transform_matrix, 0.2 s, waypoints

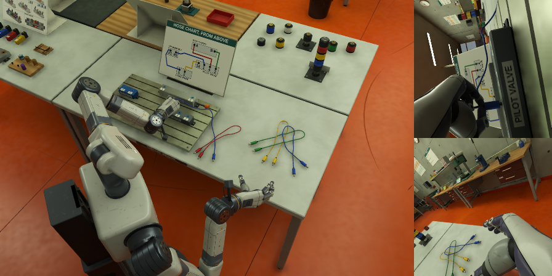R 519 -83 235, 58 72 -38, 76 -65 -6, 96, tips 15 -12 123, 21 106 124, 4 106 125, -13 107 122, -28 104 102. L 417 586 90, 17 90 -40, -97 9 -21, 0, tips 16 -41 105, 20 -49 107, 7 -45 63, -11 -42 56, -22 -42 51. Base. Camera 91 -665 1400, 24 57 -78, 90 -42 -4
right matrix: 0.287 0.759 0.585 0.519 0.257 -0.649 0.716 -0.083 0.923 -0.055 -0.381 0.235; gripper: 0.096; thumb: 0.015 -0.012 0.123; index: 0.021 0.106 0.124; middle: 0.004 0.106 0.125; ring: -0.013 0.107 0.122; little: -0.028 0.104 0.102
left matrix: 0.157 -0.973 0.171 0.417 -0.427 0.089 0.900 0.586 -0.890 -0.214 -0.402 0.090; gripper: 0.000; thumb: 0.016 -0.041 0.105; index: 0.020 -0.049 0.107; middle: 0.007 -0.045 0.063; ring: -0.011 -0.042 0.056; little: -0.022 -0.042 0.051
base: 0.000 0.000 0.000

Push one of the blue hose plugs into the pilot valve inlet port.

right matrix: 0.288 0.758 0.585 0.520 0.258 -0.649 0.715 -0.082 0.922 -0.055 -0.383 0.235
left matrix: 0.147 -0.975 0.168 0.417 -0.430 0.090 0.898 0.586 -0.891 -0.204 -0.406 0.079; thumb: 0.022 -0.066 0.086; index: 0.026 -0.025 0.084; ring: -0.011 -0.043 0.056; little: -0.022 -0.041 0.051
